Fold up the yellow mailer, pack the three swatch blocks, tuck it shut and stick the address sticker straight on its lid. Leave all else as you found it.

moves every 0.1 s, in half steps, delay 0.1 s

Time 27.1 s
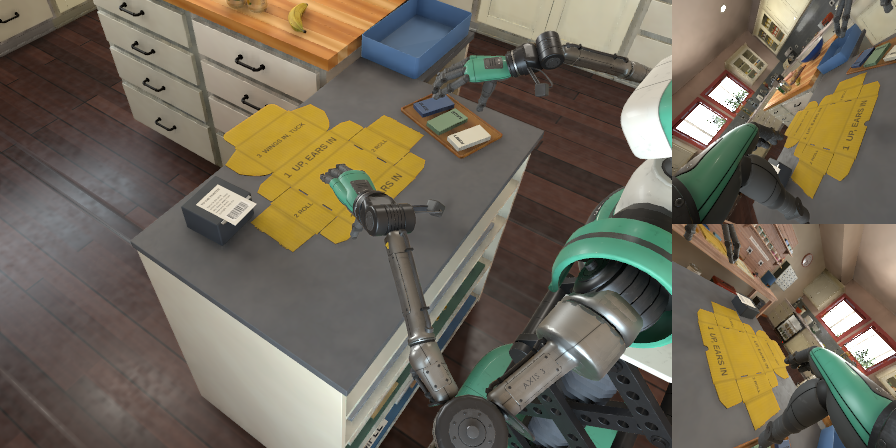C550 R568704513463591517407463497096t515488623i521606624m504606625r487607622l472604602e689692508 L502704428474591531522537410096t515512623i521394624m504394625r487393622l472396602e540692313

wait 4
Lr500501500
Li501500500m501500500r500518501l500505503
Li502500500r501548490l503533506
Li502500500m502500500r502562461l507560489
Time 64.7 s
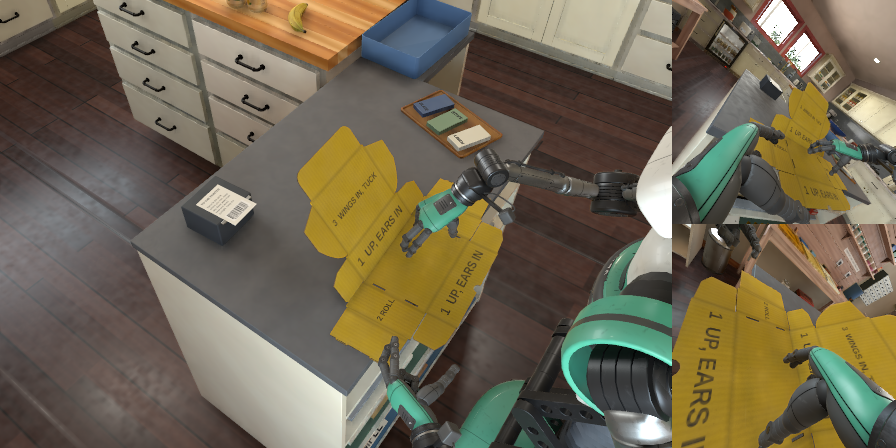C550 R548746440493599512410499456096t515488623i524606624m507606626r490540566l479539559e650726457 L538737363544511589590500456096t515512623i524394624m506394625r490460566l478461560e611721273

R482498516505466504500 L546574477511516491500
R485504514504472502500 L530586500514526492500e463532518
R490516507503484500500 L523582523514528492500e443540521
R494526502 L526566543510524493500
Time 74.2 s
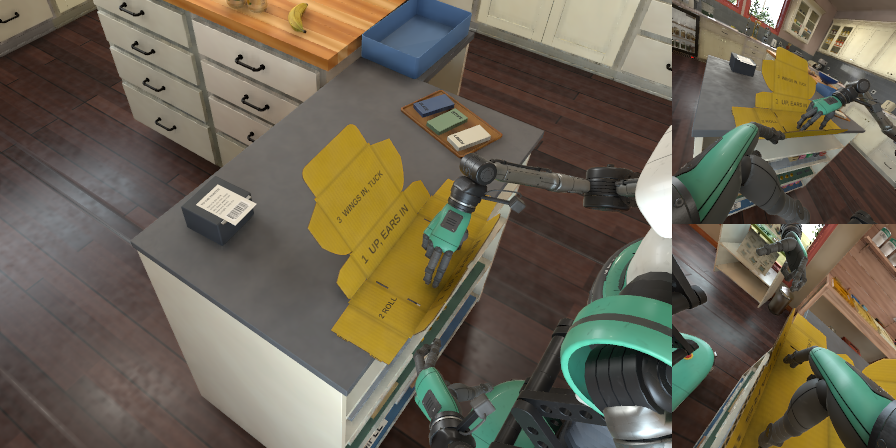C550 R556748426500600501442501419096t515487623i523605624m506607625r490540566l479539559e646724458 L550734357561549563572500431096t515512623i524396625m507394625r490460566l478461560e605707260

R508492494501512502500 L436518534483512518500
R489482519502512503500 L447524566487512515500
R475482540508516507500 L458524583490510513500
R471494550510520510500 L462524588490510513500
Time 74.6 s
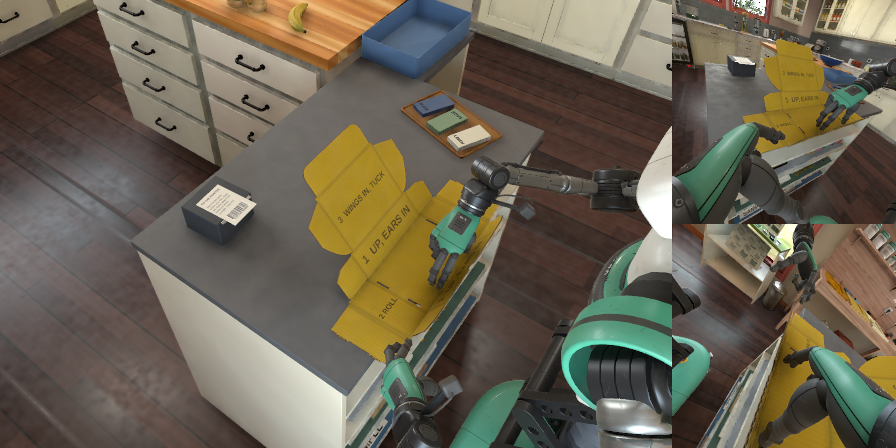C550 R557746425498600502435501424096t515488623i523605624m506607625r490540566l479539559e649725459 L537738362558564550565500424096t515512623i524396625m507394625r490460566l478461560e583707259

R470502556513524513500 L465524585490510513500
R470504556513524513500 L464524581493510513500
R476508541510518510500 L471518560495506509500e442520550
R489518519 L486508531496502505500
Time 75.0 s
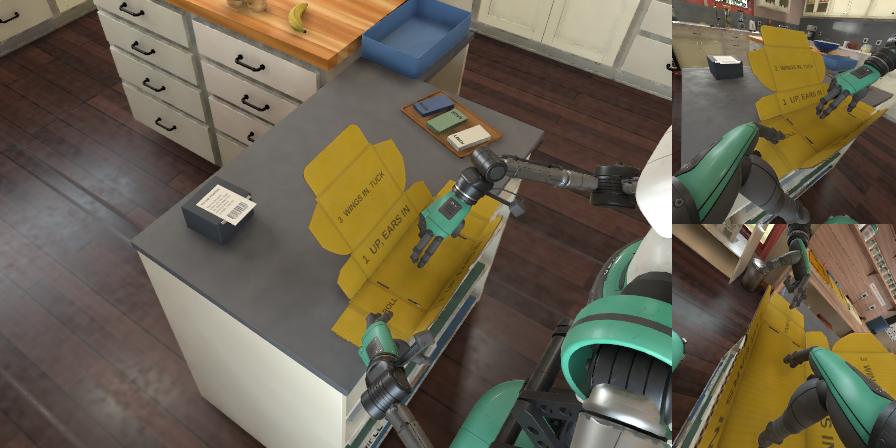C550 R550746437491599512423500437096t515488623i523605624m506607625r490540566l479539559e650724460 L529744379556572540558499419096t515512623i524396625m507394625r490460566l478461560e558705267

R500528503
R502536499
R502530499
R503524500
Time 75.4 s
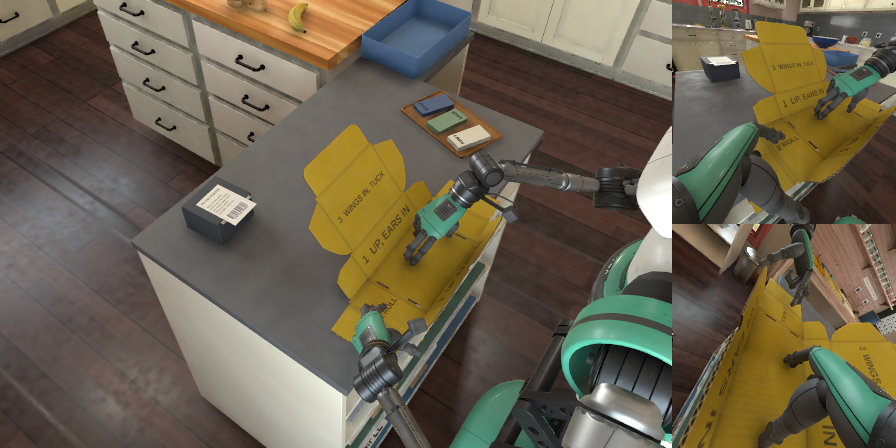C550 R548750440489598514421499439096t515488623i523606624m506606625r490540566l479539559e651724459 L527745383555574538557499418096t515512623i524396625m507394625r490460566l478461560e555708271

Ri501500500
Rm501500501
hold
Rt502501501
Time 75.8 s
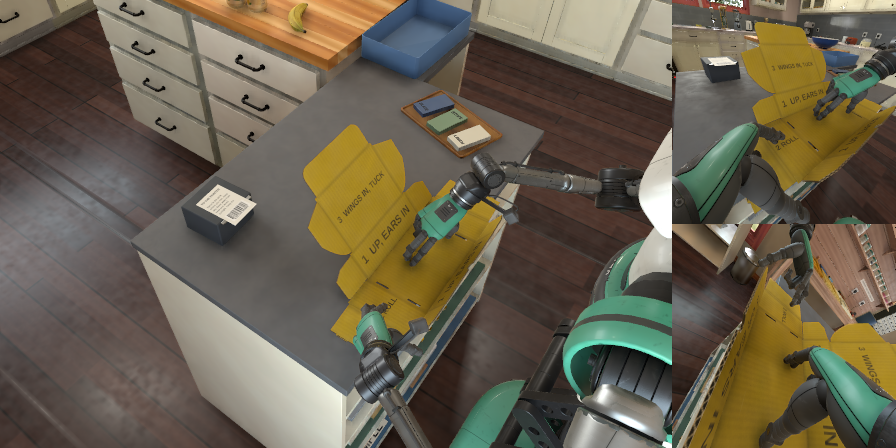C550 R549751440487598514421498439096t514487623i523606624m506606625r490540566l479539559e652725459 L527745383555574538558500418096t515512623i524396625m507394625r490460566l478461560e555708271

R501522502
Ri502501500m501500502
Rt502502501
Rt502503501
Rt502503501
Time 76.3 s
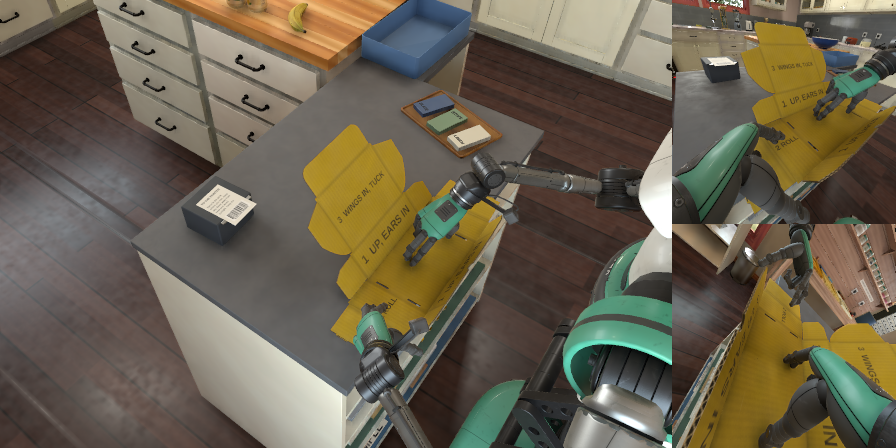C550 R548750440487598514421498439096t514487622i524606624m506606625r490540566l479539559e652725459 L527745383555574538558500418096t515512623i524396625m507394625r490460566l478461560e555708271

hold
Rt503503501
hold
hold
Rt503504501
Ri499500500
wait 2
Rt503505501
Rm501500500
Ri501499500
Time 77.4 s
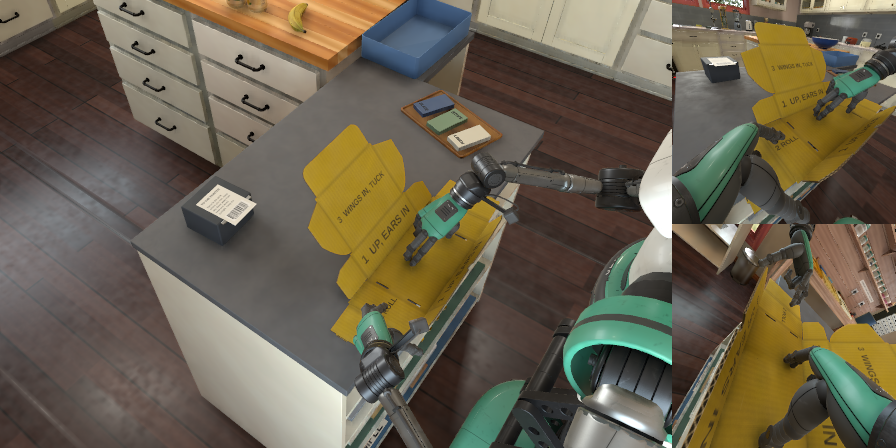C550 R549750440487598514421498439096t515487622i524606624m506607625r490540566l479539559e652725459 L527745383555574538557500418096t515512623i524396625m507394625r490460566l478461560e555708271

hold
hold
Rt503504501
Ri500498501m501499502
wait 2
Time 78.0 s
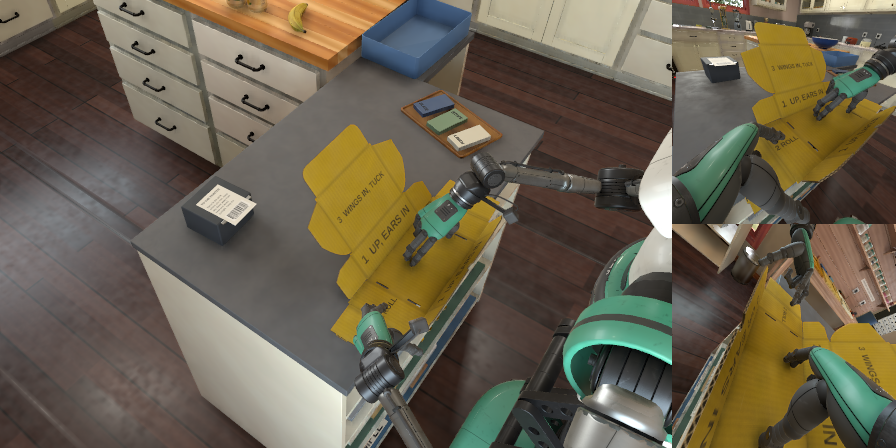C550 R549750440488598514421499439096t515487622i524607624m506607625r490540566l479539559e652725459 L527745383555574538558500418096t515512623i524396625m507394625r490460566l478461560e555708271

Ri500497500m501499501
Ri500497501
Ri500497501
Rt504505501i499495501
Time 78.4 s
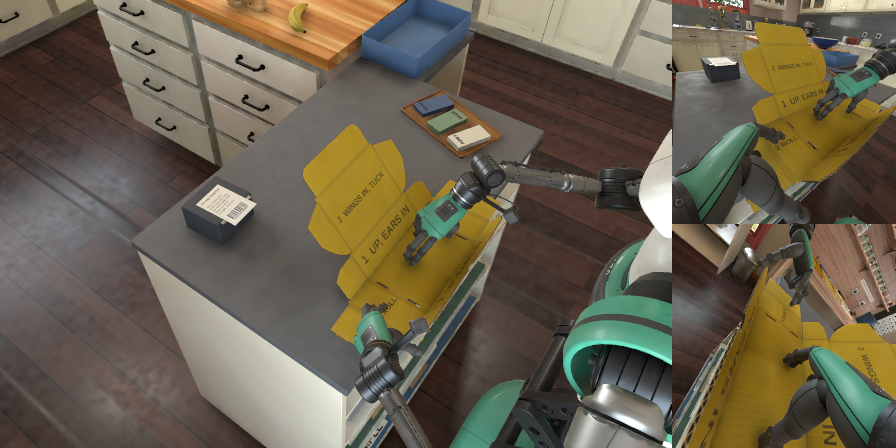C550 R549750440487598514421499439096t515487622i524605624m506607625r490540566l479539559e652725459 L527745383555574538558500418096t515512623i524396625m507394625r490460566l478461560e555708271

Ri499495501
Ri499494501m501498501
Ri500493502
Ri500492502
Ri500491503
Ri500489503
Ri499488503 L509502515500498500500
Rm500499501 L527504535
